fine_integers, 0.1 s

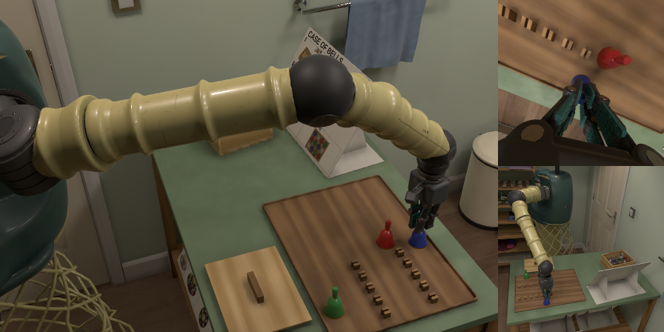R 818 -593 77, 0 0 -100, 26 97 0, 9. Base. Camera -190 -1130 1125, 51 59 -62, 74 -67 -4
81798,-59333,7728,-4059,-31147,12,889,0,0,0

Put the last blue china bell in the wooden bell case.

81831,-59408,8740,-4061,-31160,25,764,-3,7,1
